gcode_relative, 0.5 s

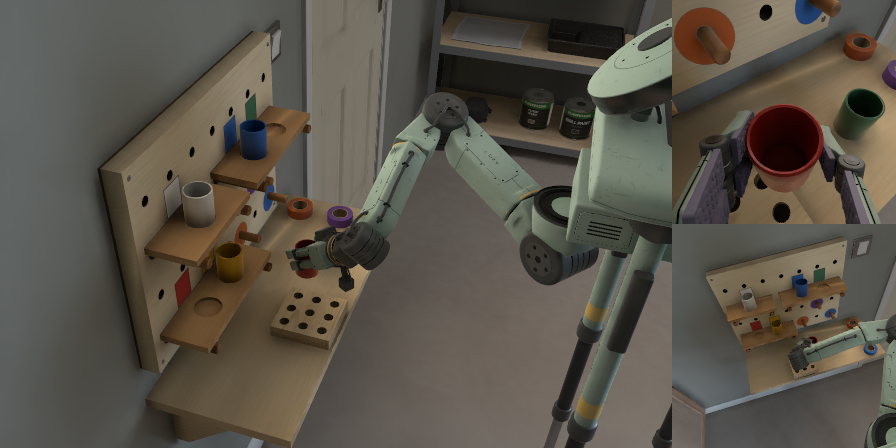R 727 44 128, 64 -46 -61, -58 -81 0, 50. Base. Camera 311 1156 1100, 24 -76 -60, -95 -31 2

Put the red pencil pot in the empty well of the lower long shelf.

G91 G1 X18.8 Y117.6 Z74.2 A-0.3 B-0.2 C15.1 S44.2
